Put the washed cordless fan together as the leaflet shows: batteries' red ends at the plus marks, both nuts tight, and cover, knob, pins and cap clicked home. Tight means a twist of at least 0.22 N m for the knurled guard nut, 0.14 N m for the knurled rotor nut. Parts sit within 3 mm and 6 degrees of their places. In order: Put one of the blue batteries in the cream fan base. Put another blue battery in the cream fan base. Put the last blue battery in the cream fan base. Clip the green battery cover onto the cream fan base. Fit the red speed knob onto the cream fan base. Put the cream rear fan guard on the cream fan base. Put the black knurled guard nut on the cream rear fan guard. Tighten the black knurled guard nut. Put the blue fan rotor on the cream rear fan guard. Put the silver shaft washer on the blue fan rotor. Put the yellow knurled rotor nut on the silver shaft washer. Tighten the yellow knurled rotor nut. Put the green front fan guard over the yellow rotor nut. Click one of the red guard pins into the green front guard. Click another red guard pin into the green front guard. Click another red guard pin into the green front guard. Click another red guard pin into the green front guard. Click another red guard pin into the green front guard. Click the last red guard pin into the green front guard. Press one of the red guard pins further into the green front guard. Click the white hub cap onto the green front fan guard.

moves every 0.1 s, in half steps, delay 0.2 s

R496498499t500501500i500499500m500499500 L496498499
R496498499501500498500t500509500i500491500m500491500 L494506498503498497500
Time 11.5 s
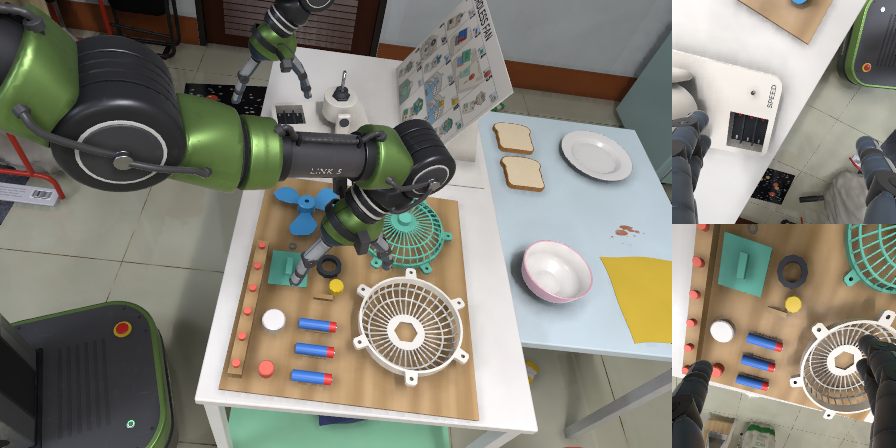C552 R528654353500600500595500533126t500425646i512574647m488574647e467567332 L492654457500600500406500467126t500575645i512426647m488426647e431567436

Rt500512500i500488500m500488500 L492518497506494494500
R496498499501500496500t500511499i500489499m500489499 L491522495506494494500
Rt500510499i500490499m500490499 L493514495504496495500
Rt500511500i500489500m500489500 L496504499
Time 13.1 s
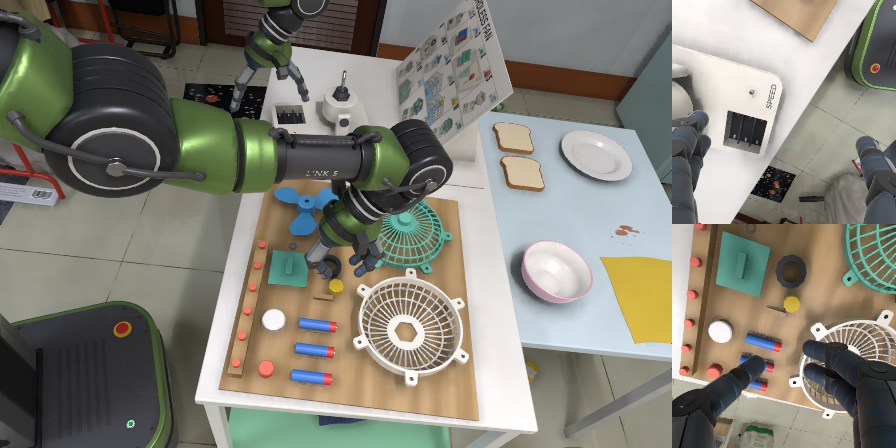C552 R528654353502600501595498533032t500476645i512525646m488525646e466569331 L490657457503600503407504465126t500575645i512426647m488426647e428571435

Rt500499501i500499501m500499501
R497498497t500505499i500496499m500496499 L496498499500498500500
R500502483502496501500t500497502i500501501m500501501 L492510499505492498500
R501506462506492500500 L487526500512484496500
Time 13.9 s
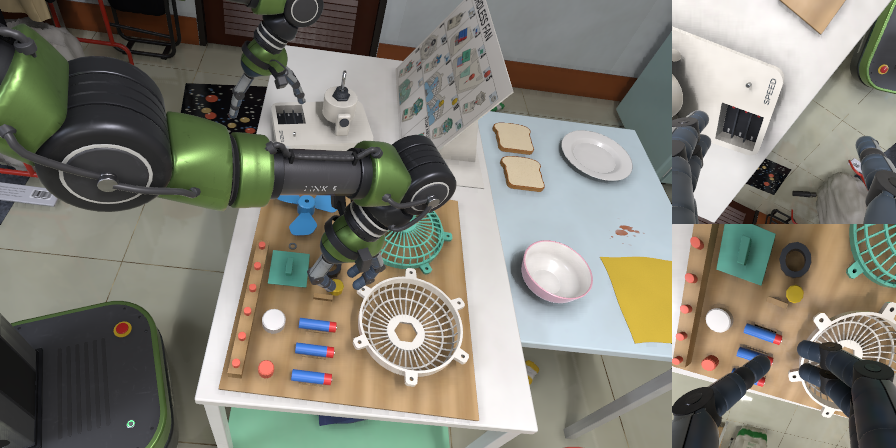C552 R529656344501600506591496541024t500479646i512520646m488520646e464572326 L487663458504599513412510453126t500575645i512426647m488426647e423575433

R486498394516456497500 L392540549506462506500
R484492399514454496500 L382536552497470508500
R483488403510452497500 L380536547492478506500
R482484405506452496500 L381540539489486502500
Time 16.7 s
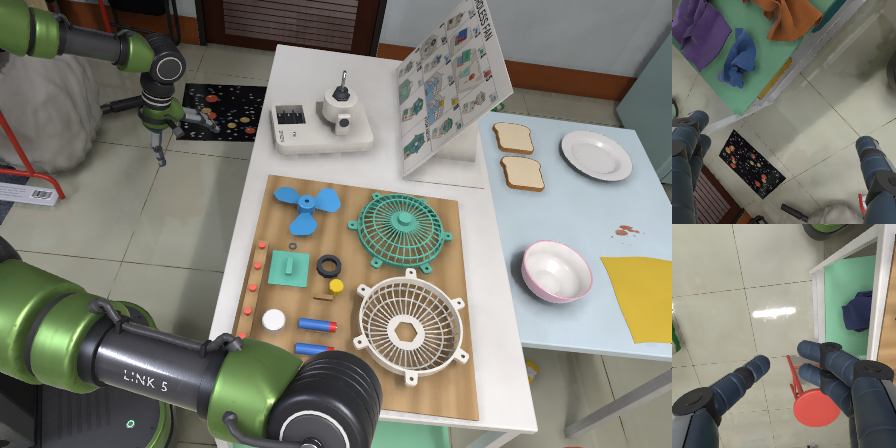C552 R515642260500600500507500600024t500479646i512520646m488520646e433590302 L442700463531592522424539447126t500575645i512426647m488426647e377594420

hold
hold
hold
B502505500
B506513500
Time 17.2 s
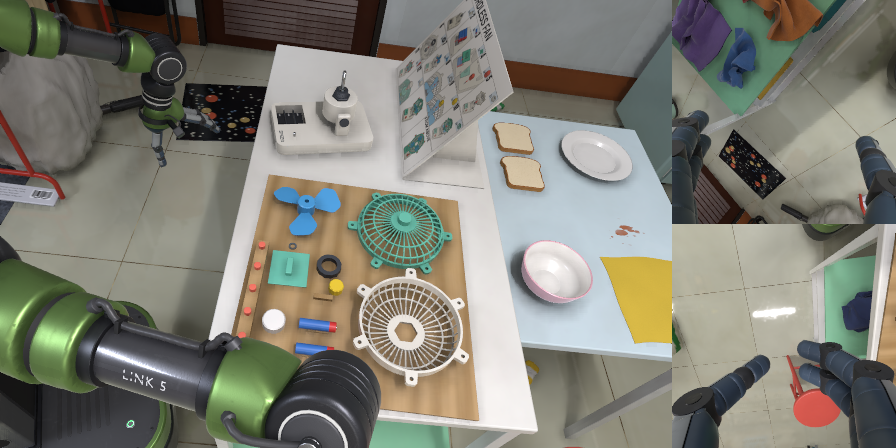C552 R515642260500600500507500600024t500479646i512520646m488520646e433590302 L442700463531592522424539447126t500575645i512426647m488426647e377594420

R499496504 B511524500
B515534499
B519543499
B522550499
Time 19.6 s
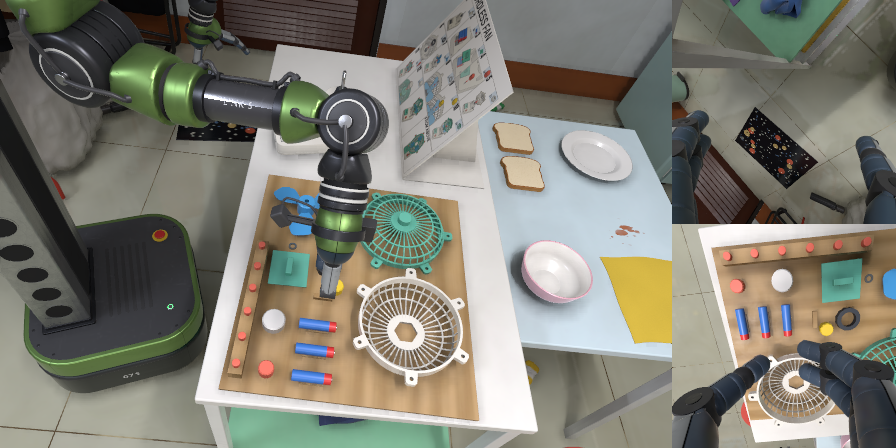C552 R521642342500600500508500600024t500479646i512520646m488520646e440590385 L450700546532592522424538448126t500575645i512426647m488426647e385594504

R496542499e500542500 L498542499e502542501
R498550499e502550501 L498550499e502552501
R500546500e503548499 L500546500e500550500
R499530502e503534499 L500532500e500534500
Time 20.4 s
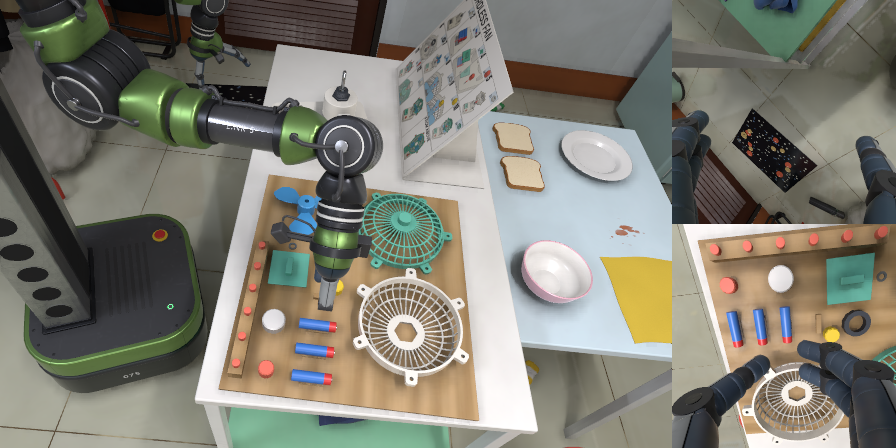C552 R521652343500600500508500600024t500479646i512520646m488520646e440600385 L450710546532592522424539448126t500575645i512426647m488426647e385604504

hold
L499500502
R497502501
R497516501
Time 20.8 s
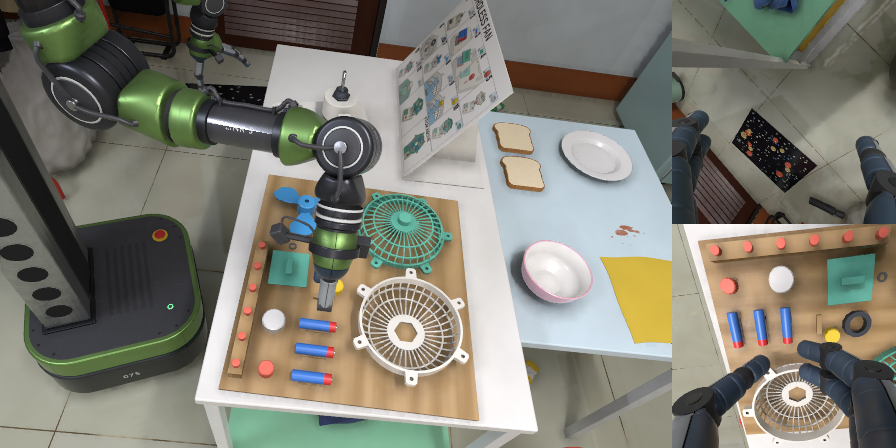C552 R521652342500600500508500600024t500479646i512520646m488520646e440600385 L450710546532592522424539448126t500575645i512426647m488426647e385604504

R497536503
R497562503
R498580506
R498586506
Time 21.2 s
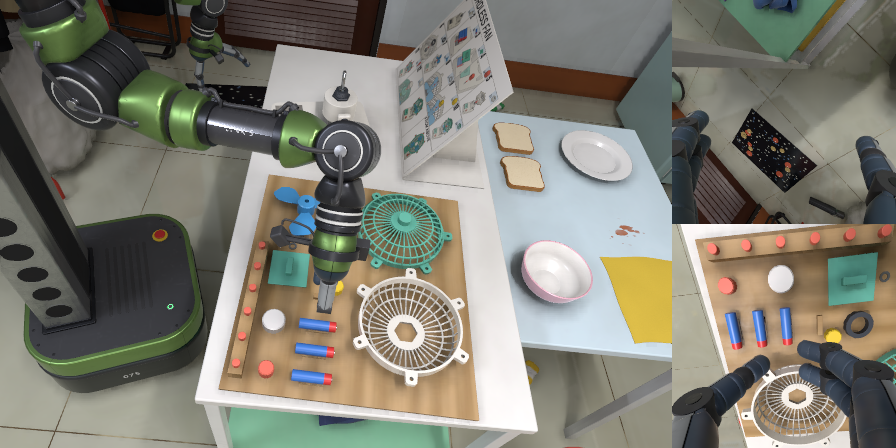C552 R521656343500600500508500600024t500479646i512520646m488520646e440600385 L450710546532592522424539448126t500575645i512426647m488426647e385604504

R498580506
R499562504
R497544503
R497524501
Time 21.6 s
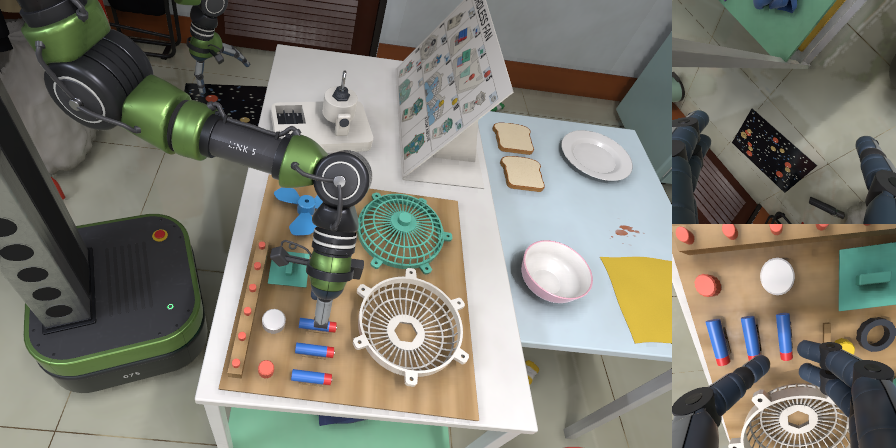C552 R521671343499600500508500600024t500479646i512520646m488520646e441599385 L450710546532592522424539448126t500575645i512426647m488426647e385604504

hold
hold
hold
hold
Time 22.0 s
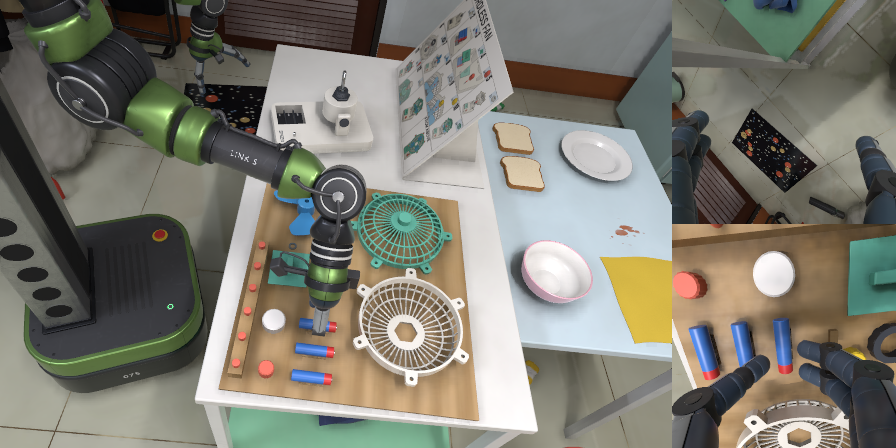C552 R521675344500600500508500600024t500479646i512520646m488520646e442599385 L450710546532592522424539448126t500575645i512426647m488426647e385604504

R498500499
R498510499501500498500
R498520499
R498530499
R500534500499498497500
R498534499
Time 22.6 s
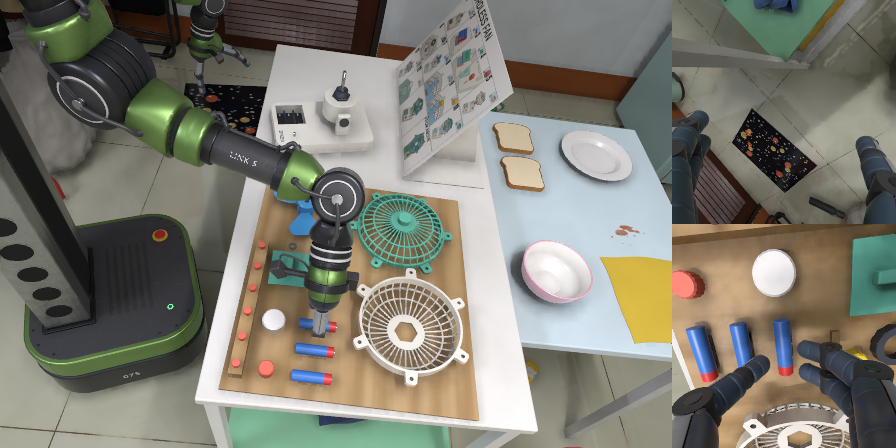C552 R521677344500600501508499600024t500479646i512520646m488520646e442599384 L450710546532592522424539448126t500575645i512426647m488426647e385604504

R497530501
R497518501500500500500
hold
hold
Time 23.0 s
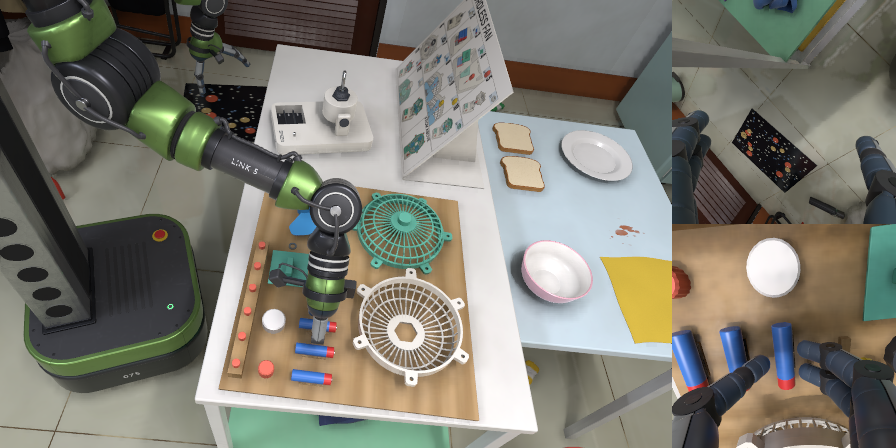C552 R521683343501600500507500600024t500479646i512520646m488520646e444598384 L450710546532592522424539448126t500575645i512426647m488426647e385604504

hold
Rt500505500i500496500m500496500
hold
Rt500506500i500495500m500495500
Ri500495500m500495500
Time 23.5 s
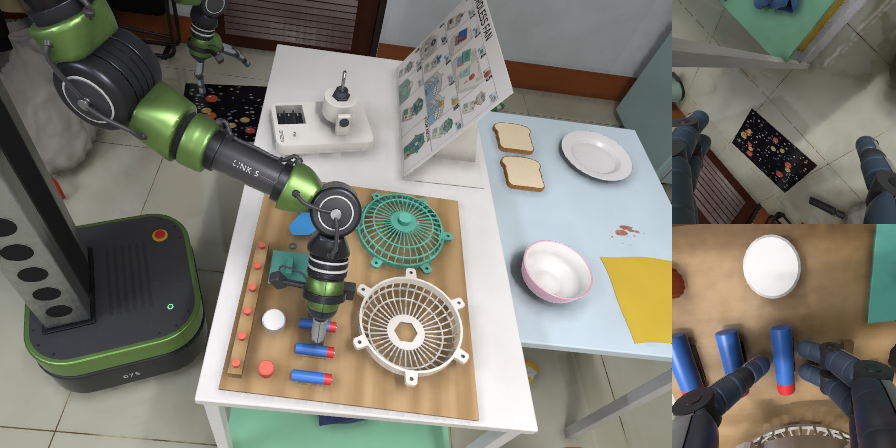C552 R521684344501600500507500600021t500481646i512519646m488519646e444598384 L450710546532592522424539448126t500575645i512426647m488426647e385604504

Rt500506498i500496499m500496499
Rt500513494i500491496m500491496
R497496501t500516492i500489495m500489495
R499484504t500513494i500490496m500491496
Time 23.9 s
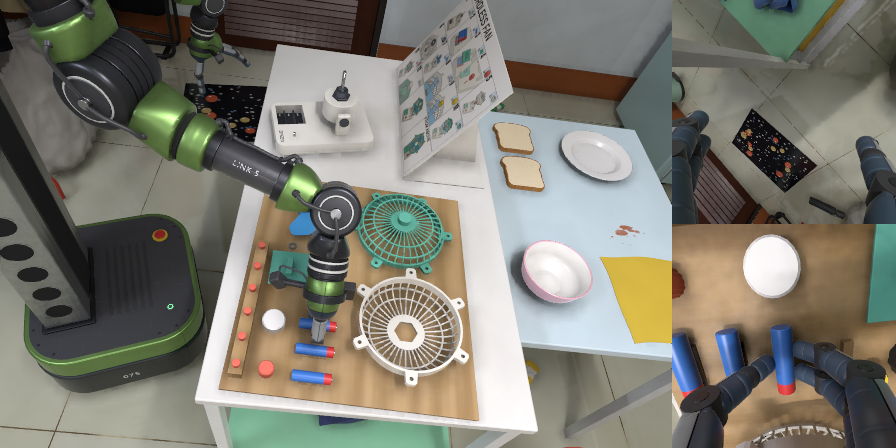C552 R521684344501600500507500600014t500484646i512516647m488516647e444598384 L450710546532592522424539448126t500575645i512426647m488426647e385604504

R496468511500502500500t500513495i500488496m500489496
R494456530503508499500t500514494i500486495m500486495
R490450552503512499500t500515494
R489450581504518495500
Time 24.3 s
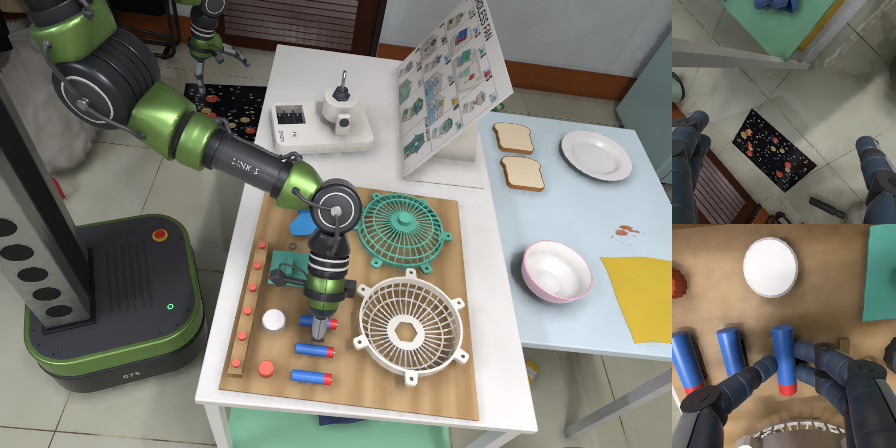C552 R521681345501600500508500600012t500486644i512516646m488516646e442599385 L450710546532592522424539448126t500575645i512426647m488426647e385604504

R485454603505524493500
R481460621508530490500t500514494i500487495m500487495
R480464629510534489500
R479470633513536486500
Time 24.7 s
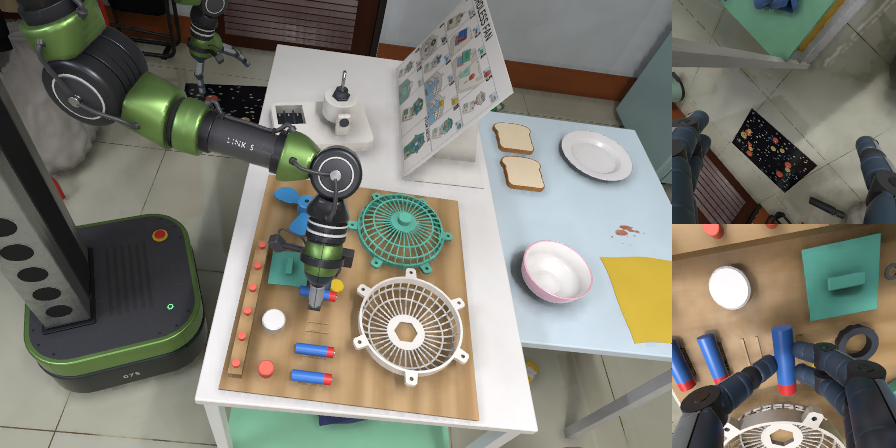C552 R520673358504600502519497598012t500486644i512515646m488515646e436601390 L450710546532592522424539448126t500575645i512426647m488426647e385604504

R479474633514538484500m500488495
R480478631517540483500i500488495
R481480627519540481500
R480484622521540482500t500513495
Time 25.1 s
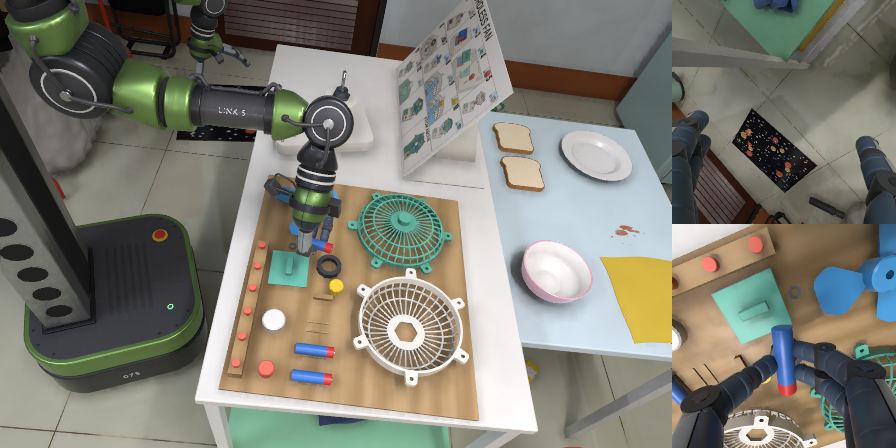C552 R517668381514599506539489592012t500486644i512515646m488515646e429603394 L450710546532592522424539448126t500575645i512426647m488426647e385604504

R481486621523538483500
R482490619525538483500
R482490619527538484500
R481492621526538486500
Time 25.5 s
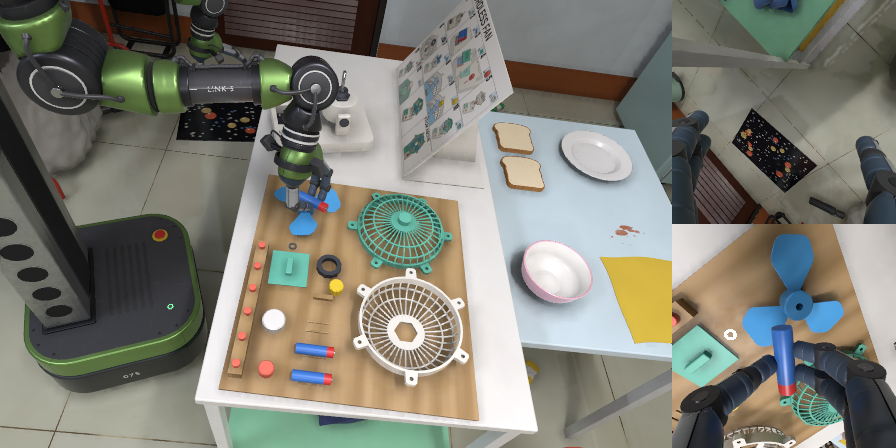C552 R514665402527595513556474578012t500486645i512515646m488515646e423604396 L450710546532592522424539448126t500575645i512426647m488426647e385604504

R480492622527540490500
R480496629525540494500
R482498631525540496500
R482500636522540499500
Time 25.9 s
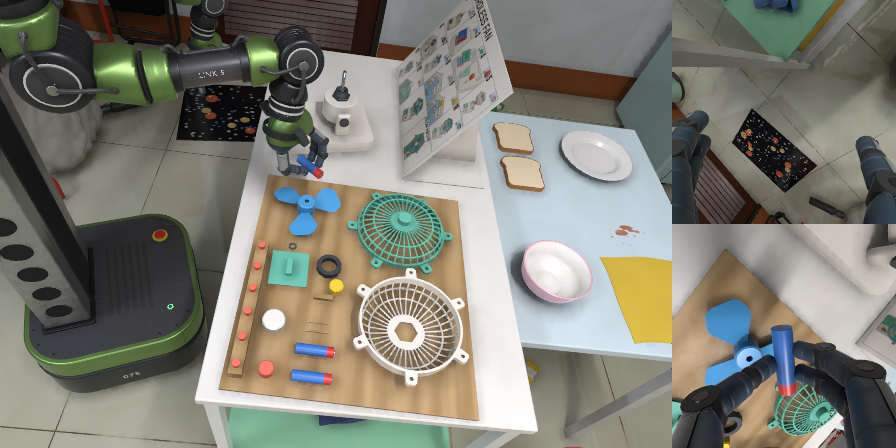C552 R512663423538591518570459559012t500486645i512515646m488515646e421604397 L450710546532592522424539448126t500575645i512426647m488426647e385604504

R481502638518540504500
R483506638511538512500
R483510638502534518500
R485514633497532520500
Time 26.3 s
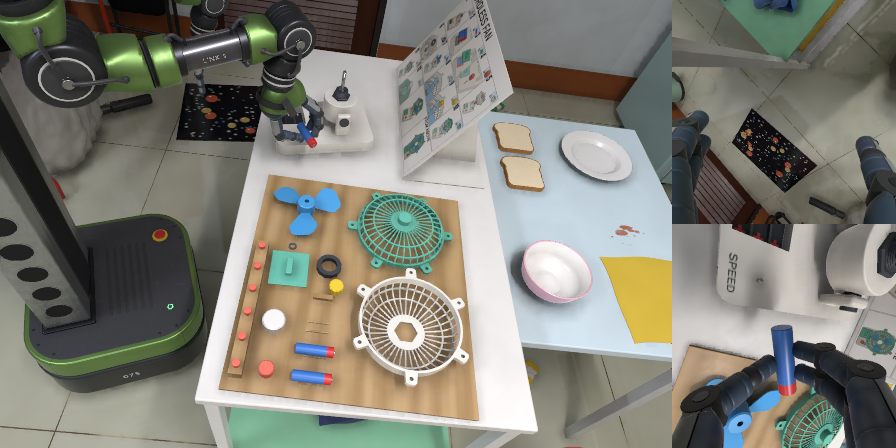C552 R509664446543588518581453536012t500486645i512515646m488515646e425603402 L450710546532592522424539448126t500575645i512426647m488426647e385604504

R485518622493528519500
R486524599493522513500
R488530576495514507500
R492532546499508504500
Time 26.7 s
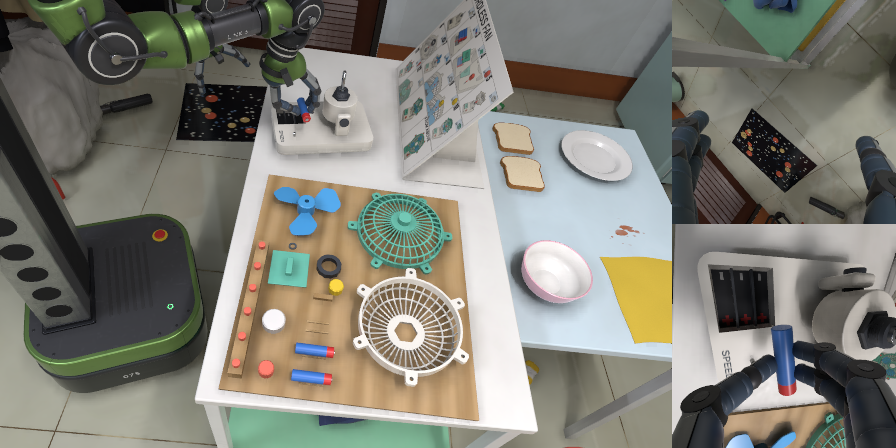C552 R507667468536593509591463521012t500486645i512515646m488515646e437599414 L450710546532592522424538448126t500575645i512426647m488426647e385604504

R494530523
R498520506
hold
hold
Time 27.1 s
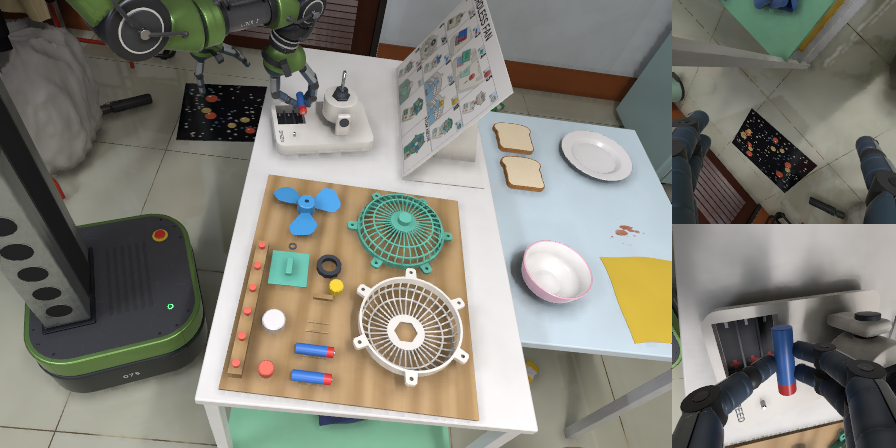C552 R506672476534594505592466517012t500486645i512515646m488515646e440596419 L450710546532592522424539448126t500575645i512426647m488426647e385604504

hold
hold
R498498499
hold
R499498497
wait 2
R496512499
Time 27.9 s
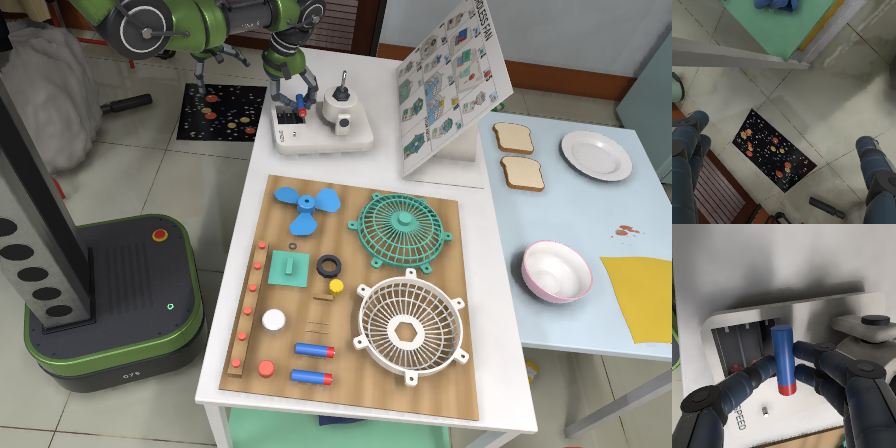C552 R506673476534594506592466517012t500486645i512515646m488515646e441596419 L450710546532592522424538448126t500575645i512426647m488426647e385604504

R496524501
R495530502
R496528501
R498518499
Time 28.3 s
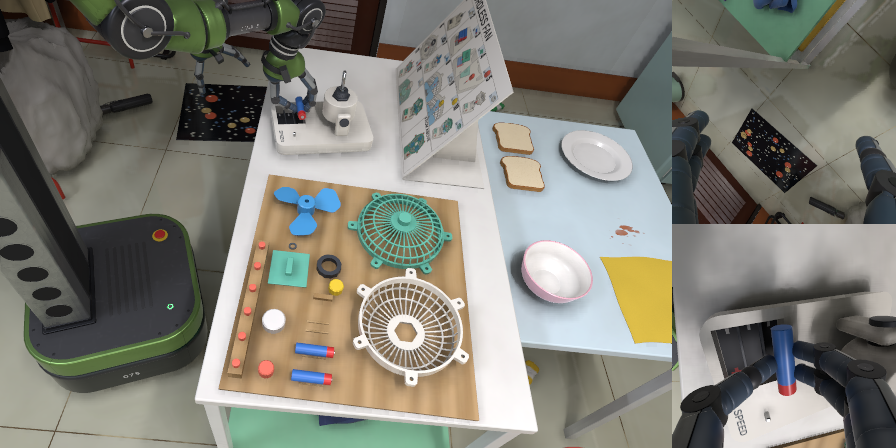C552 R506676476534594506592466517012t500486645i512515646m488515646e441596420 L450710546532592522424539448126t500575645i512426647m488426647e385604504

hold
R499502497
hold
hold
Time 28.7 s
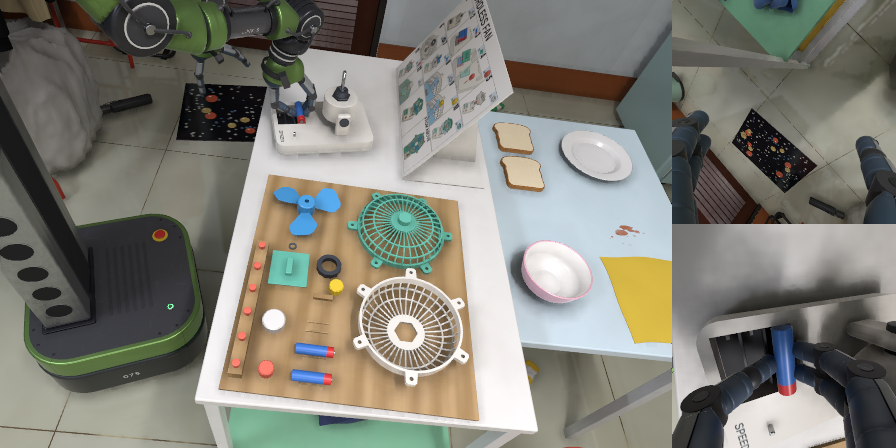C552 R506679477534594506592466517012t500486645i512515646m488515646e442595421 L450710546532592522424539448126t500575645i512426647m488426647e385604504

hold
Rt500509497i500490497m500491497
Rt500503499i500497499m500497499
Rt500499500i500501500m500501500
Rt500498500i500502500m500502500
Rt500497500i500503500m500503500
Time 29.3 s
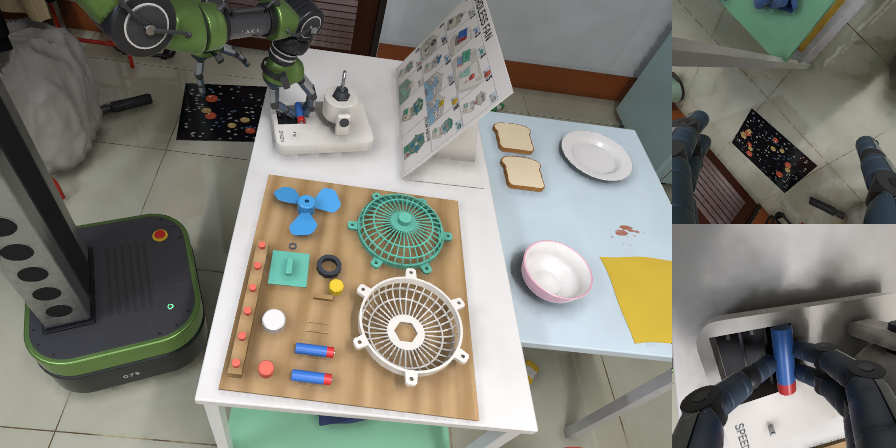C552 R506679477534594506592466517015t500484645i512516646m488516646e442595421 L450710546532592522424538448126t500575645i512426647m488426647e385604504

Rt500496500i500503500m500503500
Rt500496500i500503500m500503500
Rt500497500
R498496499
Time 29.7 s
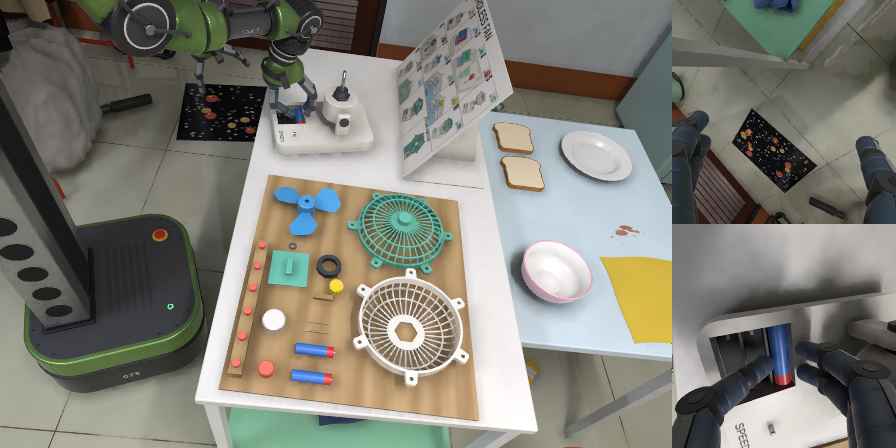C552 R506679477534594506592466517021t500481645i512519646m488519646e442595421 L450710546532592522424539448126t500575645i512426647m488426647e385604504

R499482497
R498468495
R501454479502504501500
R503446461503510499500
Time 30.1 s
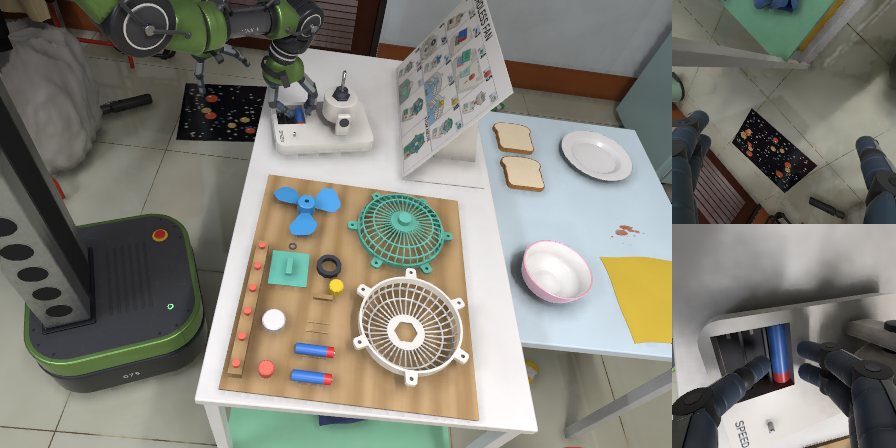C552 R506677476534594506592466517024t500479645i512520646m488520646e441596420 L450710546532592522424538448126t500575645i512426647m488426647e385604504

R507448431504520499500
R508452405505528498500
R509460382508536494500
R511466371509540493500
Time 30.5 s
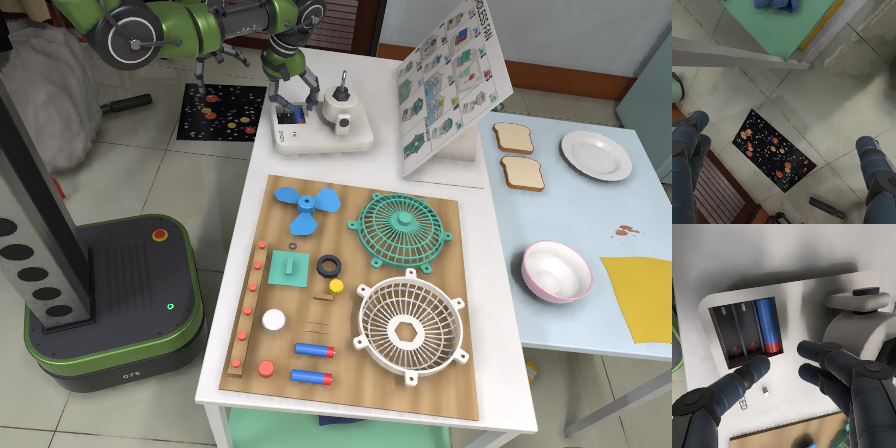C552 R507668467535594505593465507024t500479645i512520646m488520646e436599413 L450710546532592522424538448126t500575645i512426647m488426647e385604504

R513474365510544495500
R513480365508546501500
R514484369505548504500
R514488376504548506500
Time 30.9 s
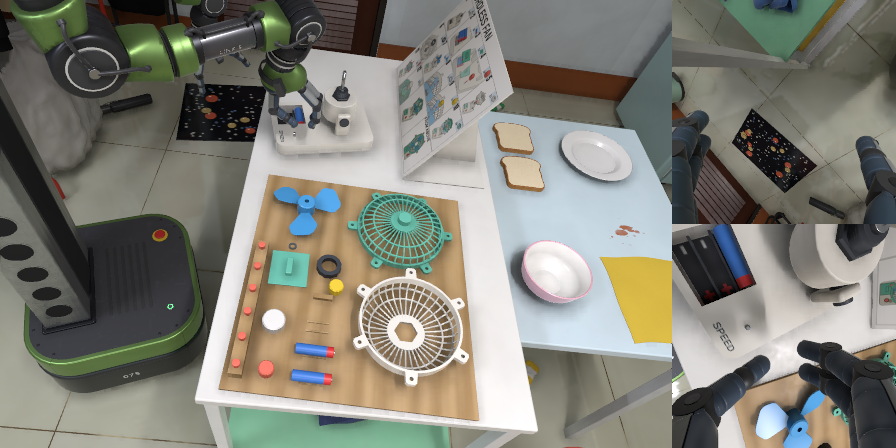C552 R509663444538593501591463482024t500479645i512520646m488520646e427603401 L450710546532592522424539448126t500575645i512426647m488426647e385604504

R512490381504548506500
R511494383506548506500
R512494388506548508500
R512496388506546508500
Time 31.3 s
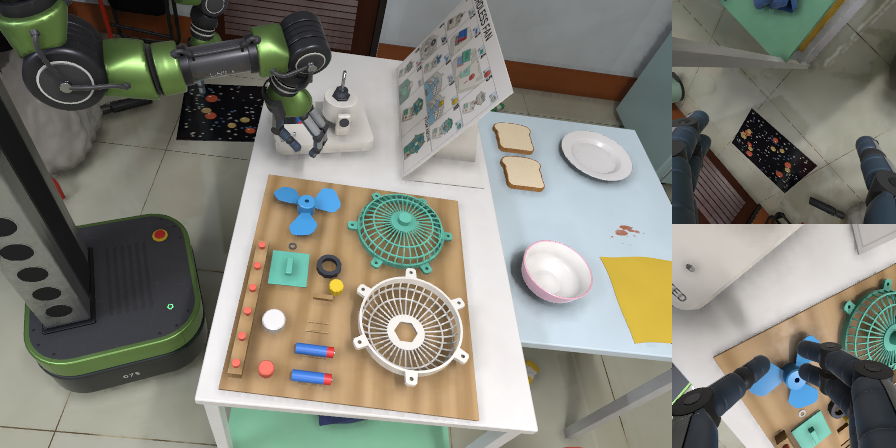C552 R511661424533594495584468456024t500479645i512520646m488520646e424604397 L450710546532592522424538448126t500575645i512426647m488426647e385604504

R511498389506546508500
R512500388506546506500
R511500389508548507500
R512502388509548505500
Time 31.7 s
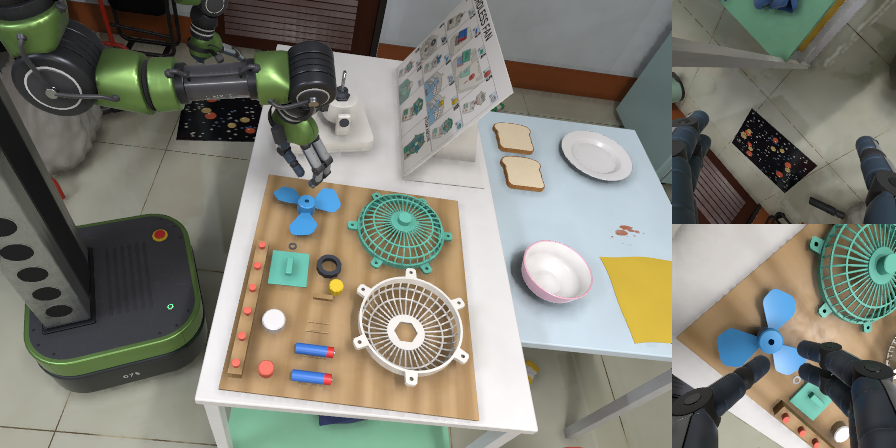C552 R513661404526596490570474433024t500479645i512520646m488520646e424604394 L450710546532592522424539448126t500575645i512426647m488426647e385604504

R512502388509548505500
R512504386509546505500
R513506384509546505500
R512508381509546505500
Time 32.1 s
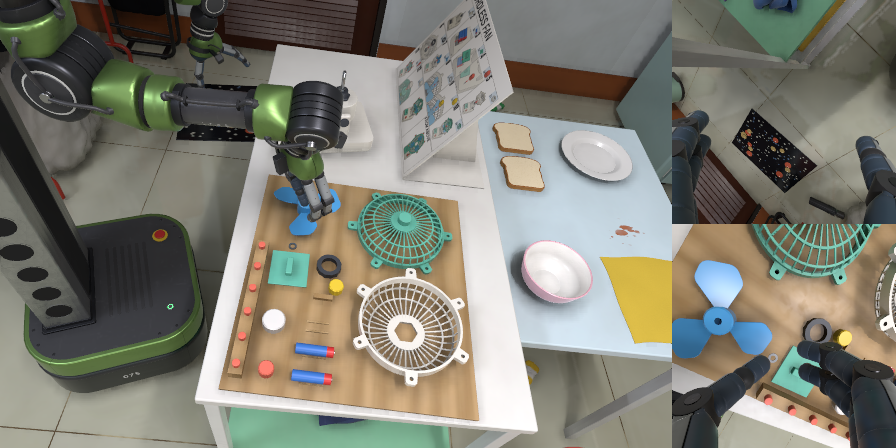C552 R515662385520597490549481415024t500479645i512520646m488520646e427603391 L450710546532592522424539448126t500575645i512426647m488426647e385604504

R513510377510548508500
R513512373511546510500
R514514369512544513500
R515516367512542515500
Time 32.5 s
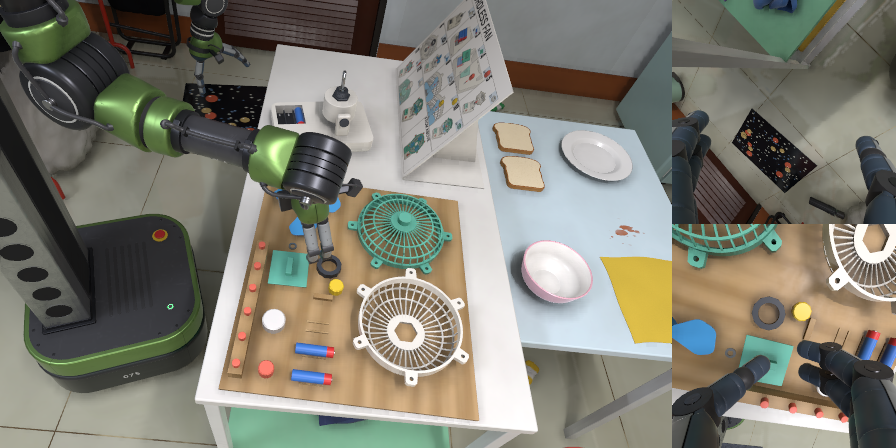C552 R517664364513599492525489404024t500479645i512520646m488520646e434601384 L450710546532592522424539448126t500575645i512426647m488426647e385604504

R513520371512540515500
R513524379511536512500
R510530400509528510500
R506534422506520506500
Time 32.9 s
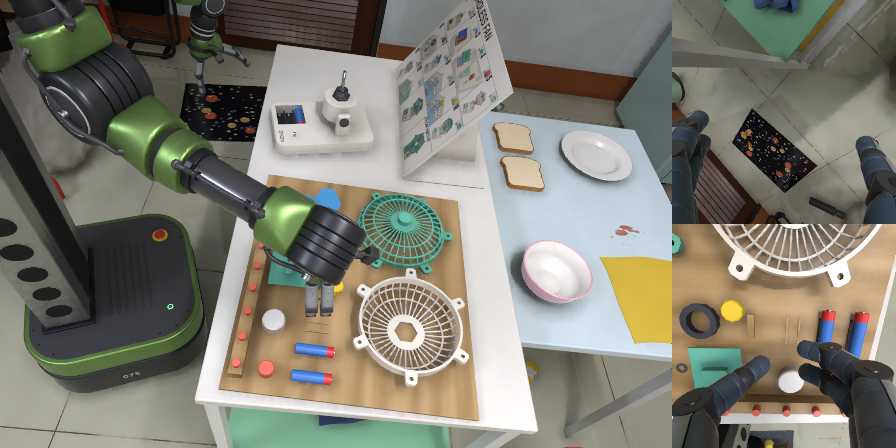C552 R520668342503600498501498400024t500479645i512520646m488520646e446595371 L450710546532592522424539448126t500575645i512426647m488426647e385604504

R502536452
R500532475500506500500
R499520491
R499508497
